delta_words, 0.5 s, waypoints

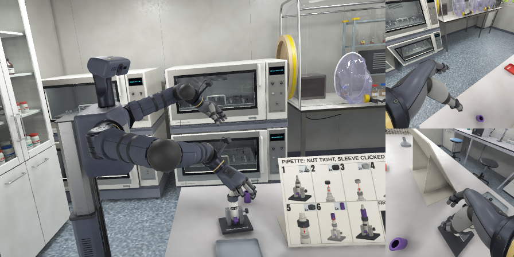R 160 521 984, 37 88 28, 59 1 -80, 50, tips 14 14 124, 24 78 125, 6 78 125, -10 42 66, -21 39 59. L 108 310 1295, 51 84 -18, -34 0 -94, 96, tips 15 12 123, 21 -106 124, 4 -106 125, -13 -107 122, -28 -104 102. Base. Camera 1554, -2 25 97, 100 8 0

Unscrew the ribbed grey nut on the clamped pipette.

R left 4 down 4 away 4 tipnear 1 cw 64 close 2t501503500r499498500l500500501 L left 1 away 1 tipaway 0t500500500i500500500m500500500r500500500 B500500500
